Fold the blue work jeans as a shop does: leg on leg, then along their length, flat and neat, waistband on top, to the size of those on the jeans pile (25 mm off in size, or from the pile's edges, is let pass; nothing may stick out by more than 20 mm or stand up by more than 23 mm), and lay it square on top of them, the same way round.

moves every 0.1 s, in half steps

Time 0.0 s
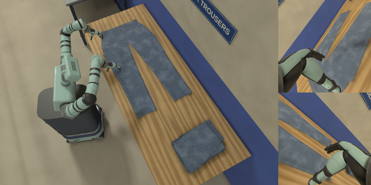C563 R439847473500600500599500516081t513490603i518589604m503590605e409811395 L394860564500600500401500484080t513510603i518411604m503410605e319863582

R498498498 L498496498
R500504498 L500502498
R502518498e508520503 L502518498e508520501
R504536498500500502500e512538503 L502534498500500502500e514540501
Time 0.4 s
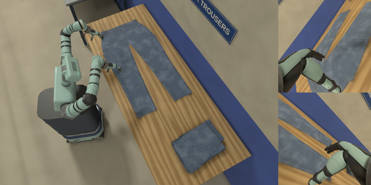C563 R440851473499600500599501516081t513490603i518589604m503590605e410813395 L394863564500600500401499484080t513510603i518411604m503410605e319865582

R506550499e516550502 L504546498e516554502
R504552498e516550500 L504550498e512558501
R498546498500500500500e516550500 L500546498500500500500e510556501
R494538497e516548502 L496540498e512550501
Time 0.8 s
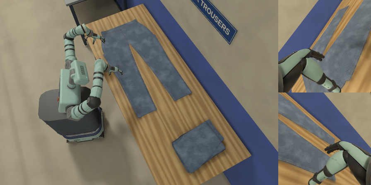C563 R441863474499600500599502516081t513490603i518589604m503590605e413824395 L396875564499600500401499484080t513510603i518411604m503410605e322877582

R494534495e514546503 L494534497e512546501
R496532498e514546503 L496532498e512544499
R498534498e516550504 L496532498e510542499
R496532498e526558505 L496532498e504540496
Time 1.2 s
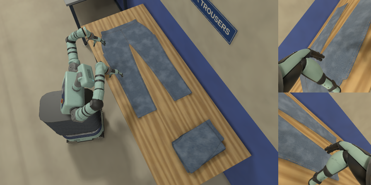C563 R441872474499600500599501516081t513490603i518589604m503590605e416834395 L395884564499600500401499484080t513510603i518411604m503410605e323888582

R492522497500500498500e531562507 L494524495e501534494
R490508495e523548506 L490510495500500498500e495518491
R488494495500500498500e510522505 L490496497e489502491
L492492497e492494495
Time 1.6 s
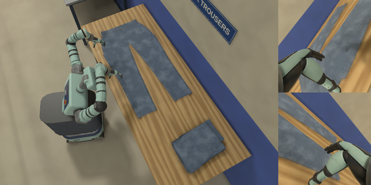C563 R439873473500600500599500516081t513490603i518589604m503590605e420844395 L394886564500600500401500484080t513510603i518411604m503410605e322892580

hold
hold
hold
B502500502
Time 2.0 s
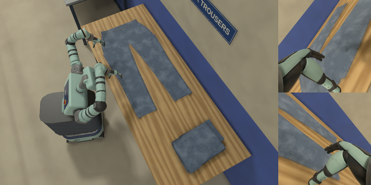C563 R439874473500600500599500516081t513490603i518589604m503590605e420844396 L394886564500600500401500484080t513510603i518411604m503410605e321892580

B510501509
B523504520
L506502501500500500500 B535506532
B544507541
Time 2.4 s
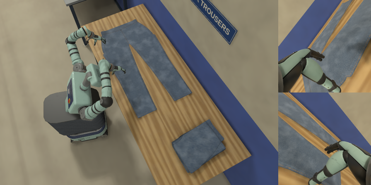C563 R448874486500600500597500524081t513490603i518589604m503590605e432844405 L396886573500600500403500477080t513510603i518411604m503410605e322892583

B551509546
B554510549
B553509549
B549508545
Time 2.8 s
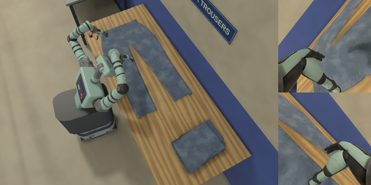C563 R463874514500600499593500538081t513490603i518589604m503590605e458844430 L399886592500600500407500462080t513510603i518411604m503410605e324892590

B542507538
B531506529
B519504518
hold
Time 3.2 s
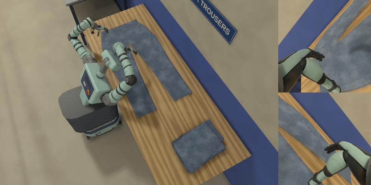C563 R469874529500600499590500545081t513490603i518589604m503590605e473844448 L399886602500600500410500455080t513510603i518411604m503410605e324892595

hold
hold
hold
hold
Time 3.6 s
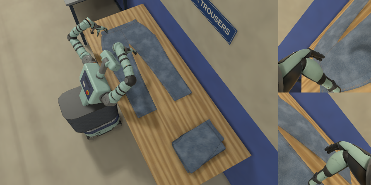C563 R468874528500600500590500545081t513490603i518589604m503590605e473844448 L399886601500600500410500456080t513510603i518411604m503410605e324892595

hold
hold
hold
B504502500
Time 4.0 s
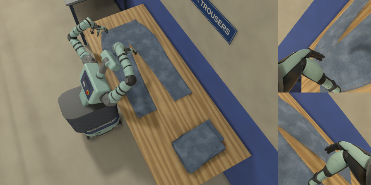C563 R468873528500600500590500544081t513490603i518589604m503590605e473844448 L399886601500600500410500456080t513510603i518411604m503410605e324892595

B512505500
B515506500
B511504500
hold
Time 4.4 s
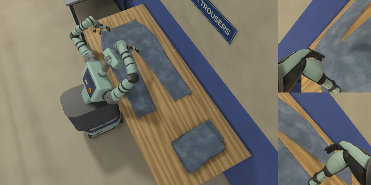C563 R473875533499600499590501544081t513490603i518589604m503590605e477844453 L404887606500600499410499456080t513510603i518411604m503410605e328892599

hold
hold
hold
hold
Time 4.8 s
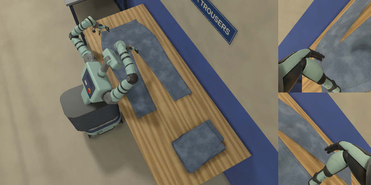C563 R472874532500600500590500544081t513490603i518589604m503590605e477844452 L402886605500600500410500456080t513510603i518411604m503410605e327892599

hold
R498496496
hold
hold
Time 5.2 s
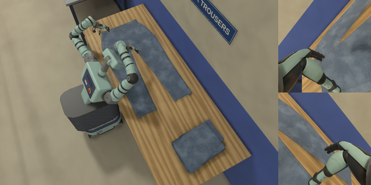C563 R472874532500600500590500544081t513490603i518589604m503590605e477844452 L402886605500600500410500456080t513510603i518411604m503410605e327892599

hold
hold
R496500498502500504500
R494506499501500510500e506504501
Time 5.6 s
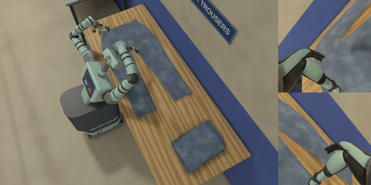C563 R472874532498600500589502545081t513490603i518589604m503590605e477844452 L402886605500600500410500456080t513510603i518411604m503410605e328892599

R492510499501500514500
R488514501502500520500e510508499
R485518505505500529500e510508497
R481518506507502535500e513510495
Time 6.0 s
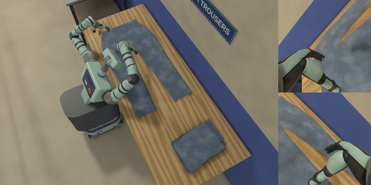C563 R468878534479598502588517545081t513490603i518589604m503590605e478845451 L402886605500600500410500456080t513510603i518411604m503410605e327892599

R475518506508504541500e515512495
R471516509509506547500e517514494
R467512511511510555500e519516494
R464504515512516561500e521518492
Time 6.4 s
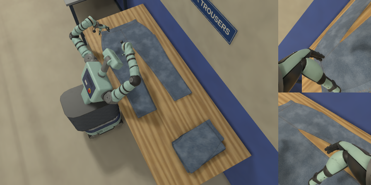C563 R460882537445583511578547541081t513490603i518589604m503590605e481847450 L402886605500600500410500456080t513510603i518411604m503410605e328892599

R466492521513520568500e521518492
R469478525517526576500e523520490
R477466528516534582500e523522486
R495454534515540588500e523524486
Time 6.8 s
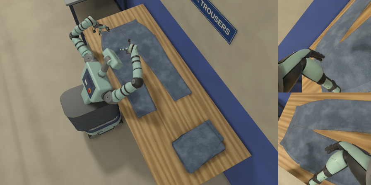C563 R454875544414537534548581534081t513490603i518589604m503590605e485851447 L402886605500600500410500456080t513510603i518411604m503410605e327892599

R514440540513546594500e525526486
R540432540510554598500e524526484
R570432541508560601500e524526482
R601440538506564605500e524528482
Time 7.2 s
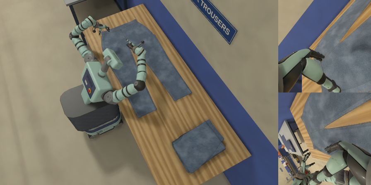C563 R466859555434472569492595530081t513490603i518589604m503590605e490855444 L402886605500600500410500456080t513510603i518411604m503410605e327892599

R630454529501568609500e522528480
R657476518497572612500e522530480
R677502504495574614500e522530480
R682532486492574616500e520528482
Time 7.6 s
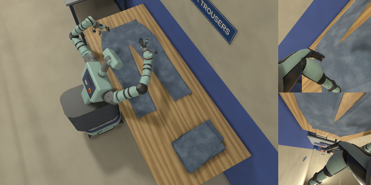C563 R504856560516452586440565547081t513490603i518589604m503590605e494860439 L403886605500600500410500456080t513510603i518411604m503410605e327892599

R678564466490572616500e518528482
R676594445488574615500e518530482
R693596419492586616500e518530486
R706562388505596611500e517532488
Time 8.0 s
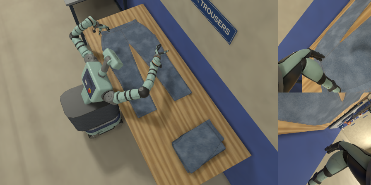C563 R549876545584505554446512583081t513490603i518589604m503590605e497866434 L403886605500600500410500456080t513510603i518411604m503410605e327892599

R692530364522600601500e515528491
R659520355535598592500e513524495
R627520352542594585500e512524497
R599526353547590577500e512524497
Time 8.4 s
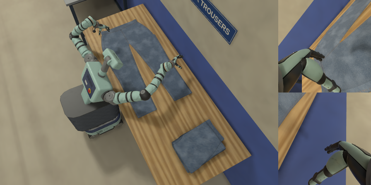C563 R582885512580561501520473594081t513490603i518589604m503590605e500871431 L402886605500600500410500456080t513510603i518411604m503410605e327892599

R574528359545586569500e510522499
R556530367542582559500e508520501
R538530379541576550500e508518501
R523528392536570544500e508516503
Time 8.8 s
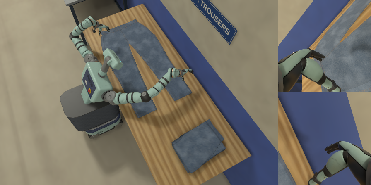C563 R593893484541591489580471553081t513490603i518589604m503590605e501876429 L403886605500600500410500456080t513510603i518411604m503410605e327892599

R512526405530562537500e506514503
R506524418527554531500e506512505
R503518434522544524500e506514505
R499512448516536520500
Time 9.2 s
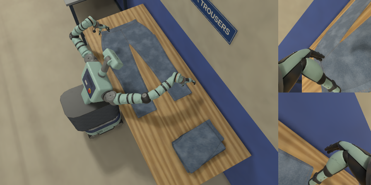C563 R593899468516599497598485514081t513490603i518589604m503590605e502878427 L403886605500600500410500456080t513510603i518411604m503410605e327892599

R496510459511526513500
R494506475507516509500
R497502488504508504500
R498498496
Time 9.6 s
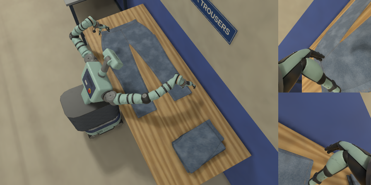C563 R593901464510600501599490503081t513490603i518589604m503590605e502878427 L403886605500600500410500456080t513510603i518411604m503410605e327892599

hold
R496496498
hold
L502498502500498498500t500495501i500505501m500505500
L507500513502496496500t500490501i500510501m500511500
L512504521505494494500t500491502i500506501m500505500
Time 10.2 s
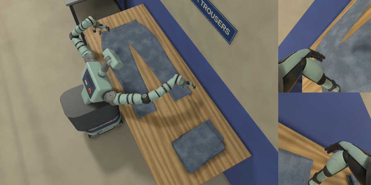C563 R593901463510600500599490503081t513490603i518589604m503590605e502878427 L403886606501600501411502454076t513505604i518417605m503416605e328893599

L516506526505494492500t500498500i500501500
L517506530505492492500t500498500i500502500m500503500
L521506534507490493500t500489501i500508501m500505500
L524508537507490491500t500500499i500501500m500501500
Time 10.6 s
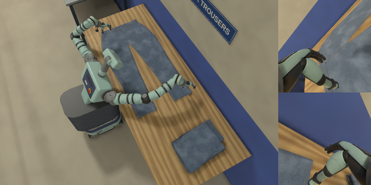C563 R593901463510600500599490503081t513490603i518589604m503590605e502878427 L408889614506600505414508449065t513499605i518422606m504420605e329895601

L526508539507490489500t500496500i500502500m500502500
L530510541509488489500t500487500i500509500m500506500
L532510543509488489500t500502500i500499500m500501500
L536510546509488489500i500496499
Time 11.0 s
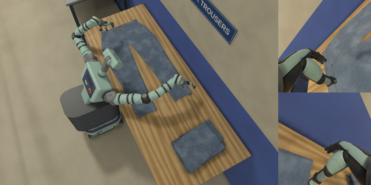C563 R593901463510600500599490503081t513490603i518589604m503590605e502878427 L415891624514599511420517443052t513491605i518427606m504424605e331897603

L537512548509488487500t500509499i500494499
L539514550509488487500
L541512552507488489500
L545512553503488494500
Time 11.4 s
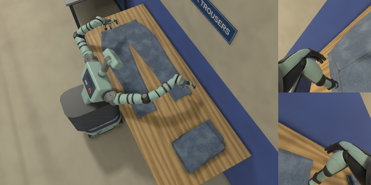C563 R593901463510600500599490503081t513490603i518589604m503590605e502878427 L424895636520596518427527437065t513500605i518421605m504422605e335897605

L549512553500490500500
L551512553498490504500
L551512555496490504500
L551514555496492504500
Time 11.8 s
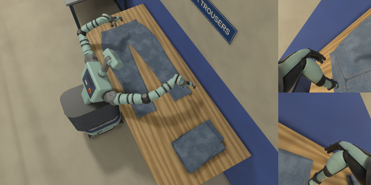C563 R593901464510600500599490503081t513490603i518589604m503590605e502878427 L436898648517597516431523431065t513500604i518421605m504422605e346892609

L553514554495492506500
L553512554495490506500
L551510551496490504500
L551510549498492504500
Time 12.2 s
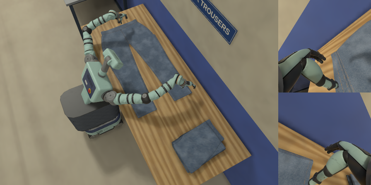C563 R593901464510600500599490503081t513490603i518589604m503590605e502878427 L447902660511599512435516426065t513500604i518421605m504422605e361885611

L550510547498494504500
L546508543498494502500
L542508538498492502500
L541506536498494504500
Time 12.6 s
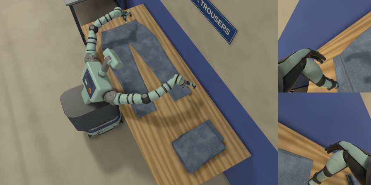C563 R593901464510600500599490503081t513490603i518589604m503590605e502878427 L458905671508599509438512422065t513500604i518421605m504422605e378881611

L537506532498496502500
L526504523500496500500
L511500509
hold
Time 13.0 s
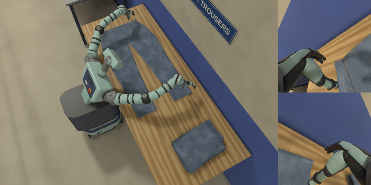C563 R593901464510600500599490503081t513490603i518589604m503590605e502878427 L464906676506600508440510421065t513500604i518421605m504422605e390881608

hold
hold
hold
hold
L494494495
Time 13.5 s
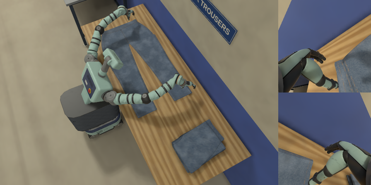C563 R593901463510600500599490503081t513490603i518589604m503590605e502878427 L464906676506599508440510421065t513500604i518421605m504422605e390881608

L495494493
hold
hold
R498500500498498500500t500501500i500499500m500499500 L502496496502502504500t500499500i500502500m500501500
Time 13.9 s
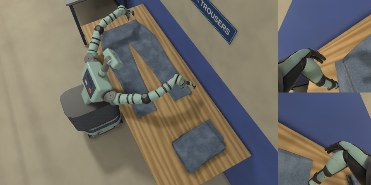C563 R593901463510600500599490503081t513490603i518589604m503590605e502878427 L464906676506599508440511421065t513500604i518421605m504422605e390881609

R500500500494494501500t500506501i500494501m500493500 L504496498503506506500t500497500
R502502500494492501500t500511501i500489501m500488500 L506498499505508509500t500489501i500507501m500504500
R502504502494490501500t500508501i500493501m500488500 L508500499507510509500t500497500i500502500m500501500
R504506502492488501500t500506500i500495500m500495500 L508502499509512511500t500491500i500507500m500504500
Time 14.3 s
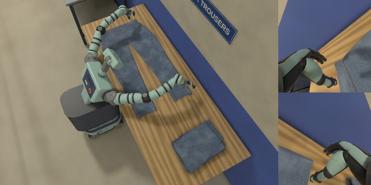C563 R594902464509600496599492509068t513499605i518579606m503579605e503879429 L465906677501599512435509425055t513493605i518426606m504424605e394881607

R504508500490488501500t500501500i500499500m500501500 L508504499509512511500t500504500i500498500m500501500
R502512500490486501500t500510501i500494501m500498500 L508506499509512511500t500504500m500499500
R502514502490486503500t500502500i500499500m500498500 L508508499509514513500m500499500
R502518502490486503500t500506500i500497500 L506510499511514513500
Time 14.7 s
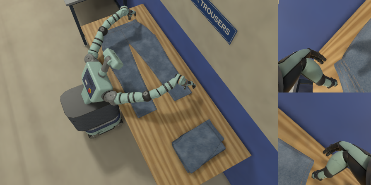C563 R596905464508599489598494520058t513505605i518575606m503577605e504881434 L468908678493598519427507432058t513496605i518425606m504424605e399882606

R500522502488486501500t500514499i500491500m500495500 L508512497511514513500
R500520500488486501500t500499500i500501500m500499500 L506514497511516513500
R500522502490484503500t500494500i500503500 L506516497511516513500
R498524502490484503500i500505499m500502500 L504516498509514513500
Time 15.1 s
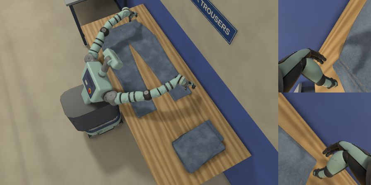C563 R597910465508598482595498532054t513507605i518574606m504574605e505883437 L470912678485595528419504442059t513497605i518424606m504424605e402884605

R498524500490486501500 L502516496509512513500
R498524502490488501500 L503516494509512513500
R498524502492490501500 L500516496509512511500
R496524500494492499500 L500520496507510509500
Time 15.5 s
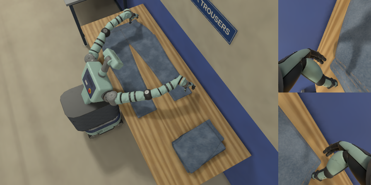C563 R598916465509596475591502541060t513503605i518576605m504576605e506886439 L471916679479591536413500450059t513497605i518424606m504424605e404885605

R494526499494494499500 L498522496505508507500
R496524498496494502500 L498520496505506507500
R496518500498494500500 L498516496504504504500
R494510497498498500500 L499508494
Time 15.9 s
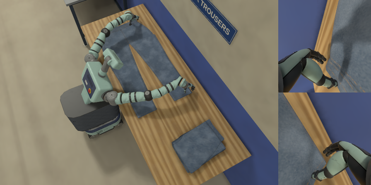C563 R598922466510596472589504545060t513503605i518576605m504576605e506889437 L472921679477589540411497455059t513497605i518424606m504424605e404887605

hold
R494498499
R494498499
L496498496
